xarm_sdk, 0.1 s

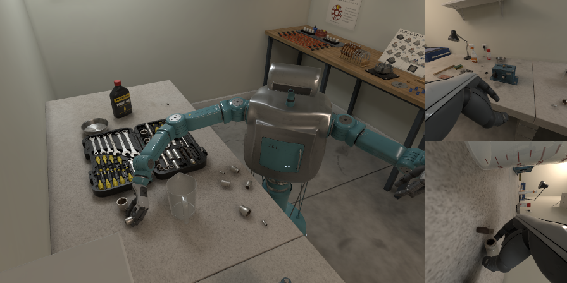R 712 -497 868, 53 -40 -75, 61 79 1, 26, tips 15 19 124, 15 75 125, 6 43 74. L 519 394 1143, -6 -61 -79, -100 9 0, 17, tips 15 -24 124, 15 -70 126, 7 -43 74. Base. Camera 1370 62 1807, -78 -26 -57, -33 95 1
right.set_servo_cartesian([712.3, -497.4, 868.5, 179.5, 41.8, 142.1])
right.set_gripper_position(227)
right.move_thumb(15.4, 18.6, 124.1)
right.move_index(15.3, 75.1, 125.3)
right.move_middle(6.4, 43.4, 74.4)
left.set_servo_cartesian([519.3, 394.1, 1142.7, 179.8, -37.8, -94.9])
left.set_gripper_position(149)
left.move_thumb(14.9, -24.4, 124.4)
left.move_index(15.0, -69.6, 125.6)
left.move_middle(6.6, -43.0, 73.8)
base.move(0.0, 0.0, 0.0)

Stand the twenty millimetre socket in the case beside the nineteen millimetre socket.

right.set_servo_cartesian([712.3, -497.3, 868.1, 179.5, 41.8, 142.1])
right.set_gripper_position(191)
right.move_thumb(15.4, 23.6, 124.1)
right.move_index(15.3, 70.1, 125.3)
right.move_middle(6.3, 44.1, 74.6)
left.set_servo_cartesian([519.6, 394.0, 1142.5, 179.8, -37.8, -94.9])
left.set_gripper_position(143)
left.move_thumb(15.0, -24.9, 124.4)
left.move_index(15.0, -68.9, 125.5)
left.move_middle(6.6, -43.1, 74.0)
base.move(-0.1, 0.2, 0.0)
